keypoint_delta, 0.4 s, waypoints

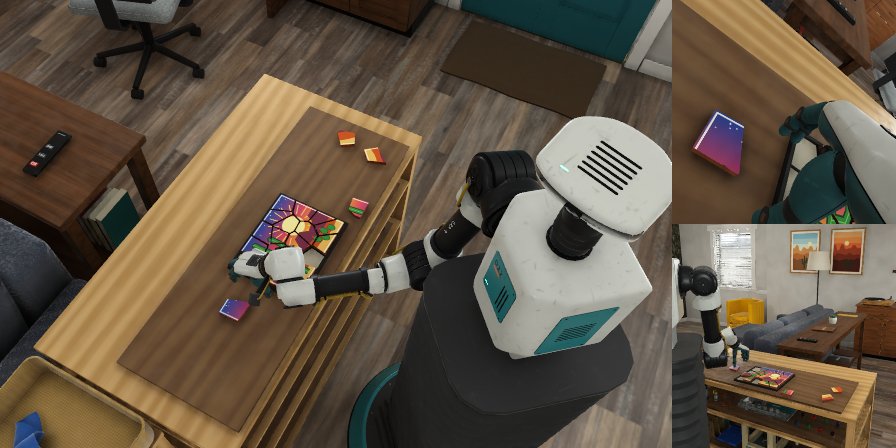R -187 1351 683, -1 100 1, -86 -2 51, 80, tips 15 -1 125, 24 94 126, 7 94 125, -10 40 64, -21 39 58. Base. Camera 1428, 1 84 54, 100 -2 0

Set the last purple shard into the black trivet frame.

R454516462502500499494499503t500499500i500500500m500500500r500500501l500500501 B500500500
